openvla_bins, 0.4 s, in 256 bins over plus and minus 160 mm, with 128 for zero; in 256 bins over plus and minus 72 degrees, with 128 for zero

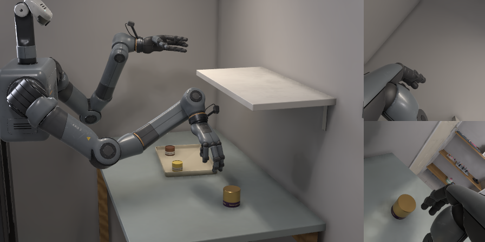R 97 140 1767, 1 96 28, 41 25 -88, 72, tips 16 2 123, 28 90 125, 6 91 125, -13 40 67. L -23 -302 2103, 82 27 -51, -57 27 -78, 96, tips 17 13 122, 29 -106 124, 6 -107 125, -18 -107 121. Camera 754, 0 -96 -28

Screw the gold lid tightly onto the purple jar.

126 128 129 128 128 129 192 128 128 128 128 128 128 128 128 128 128 128 128 128 128 128 128 128 128 255 128 128 128 128 128 128 128 128 128 128 128 128
